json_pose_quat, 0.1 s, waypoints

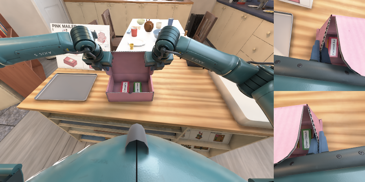R 542 -83 966, 51 6 -86, 14 -99 2, 2. L 541 155 966, 51 -4 -86, -12 -99 -2, 2. Base. Head 0 48. Camera 107 0 1274, 67 0 -74, 0 -100 0
{"right": {"position": [0.542, -0.083, 0.966], "rotation": [0.010, -0.961, -0.071, -0.267], "gripper": 0.002}, "left": {"position": [0.541, 0.155, 0.966], "rotation": [0.006, 0.962, -0.059, 0.266], "gripper": 0.002}, "base": [0.000, 0.000, 0.000], "head": [-0.001, 0.839]}

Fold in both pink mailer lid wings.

{"right": {"position": [0.522, -0.074, 0.942], "rotation": [0.002, -0.924, 0.022, -0.381], "gripper": 0.000}, "left": {"position": [0.523, 0.146, 0.942], "rotation": [-0.007, 0.925, 0.031, 0.380], "gripper": 0.000}, "head": [0.002, 0.837]}
